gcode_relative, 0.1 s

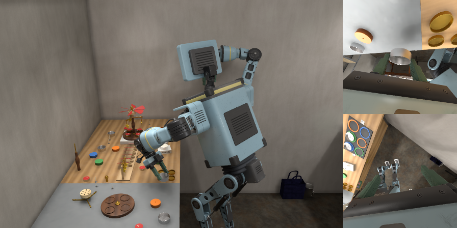R 341 -265 1187, 0 0 -100, 0 -100 0, 110. L 19 504 891, -60 -15 -79, 25 -97 -1, 55. Base. Camera -978 1348 1779, 68 -63 -38, -69 -73 -3

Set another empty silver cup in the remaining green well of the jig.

T2 G91 G1 X20.4 Y-11.7 Z5.4 A0.0 B0.1 C-0.8 S53.0
